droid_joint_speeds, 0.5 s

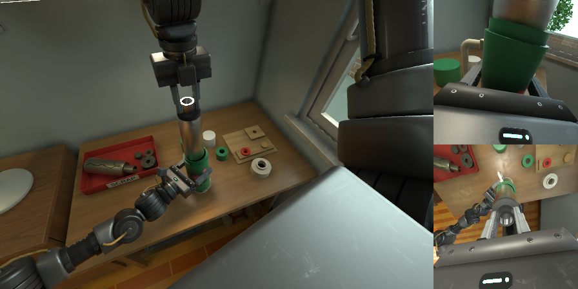R joints 139 23 -115 114 -67 39 10, 448 -168 397, 1 0 -100, -18 -98 0, 33. L joints 47 13 -95 93 15 -1 -133, 451 -183 130, 26 -97 0, -97 -26 0, 82. Torso joints 747. Base. Camera 115 -41 659, 55 -35 -76, -54 -84 0

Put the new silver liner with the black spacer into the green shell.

[-0.26, 0.01, -0.06, 0.17, 0.13, -0.35, 0.16, 0.77, 0.00, 0.00, 0.00, 0.00, 0.00, 0.00, 0.00, 0.34, 0.000, 0.000, 0.000, 0.000]
